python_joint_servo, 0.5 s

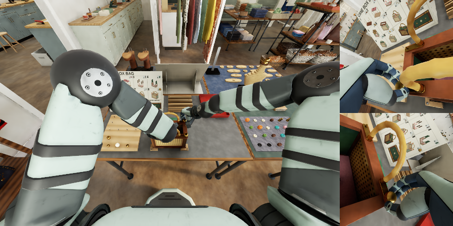R joints 129 19 31 112 16 9 -37, 515 -92 147, -1 -1 -100, 85 52 -1, 14, tips 12 28 103, 20 56 105, 5 54 104, -8 34 53. L joints 136 -13 44 122 58 -4 70, 425 91 148, 0 0 -100, -75 -66 0, 13, tips 15 -28 104, 20 -53 105, 5 -54 105, -8 -34 53. Torso joints 743. Base. Head 0 50. Camera 133 -4 679, 63 0 -77, 0 -100 0
right.servo_j([2.257, 0.338, 0.538, 1.956, 0.274, 0.156, -0.645])
right.gripper.move(0.014)
right.move_thumb(0.012, 0.028, 0.103)
right.move_index(0.020, 0.056, 0.105)
right.move_middle(0.005, 0.054, 0.104)
right.move_ring(-0.008, 0.034, 0.053)
left.servo_j([2.366, -0.222, 0.763, 2.131, 1.021, -0.067, 1.217])
left.gripper.move(0.013)
left.move_thumb(0.015, -0.028, 0.104)
left.move_index(0.020, -0.053, 0.105)
left.move_middle(0.005, -0.054, 0.105)
left.move_ring(-0.008, -0.034, 0.053)
torso.move(0.743)
base.move(0.000, 0.000, 0.000)
head.move(-0.001, 0.879)

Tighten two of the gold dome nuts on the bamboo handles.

right.servo_j([2.218, -0.016, 0.720, 1.867, 0.966, 0.119, 0.564])
right.gripper.move(0.000)
right.move_thumb(0.015, 0.042, 0.099)
right.move_index(0.018, 0.045, 0.103)
right.move_middle(0.005, 0.047, 0.102)
right.move_ring(-0.008, 0.034, 0.050)
left.servo_j([2.462, 0.045, 0.468, 2.352, 0.382, 0.472, 0.085])
left.gripper.move(0.000)
left.move_thumb(0.014, -0.044, 0.098)
left.move_index(0.019, -0.047, 0.103)
left.move_middle(0.005, -0.047, 0.102)
left.move_ring(-0.008, -0.034, 0.050)
head.move(0.001, 0.879)
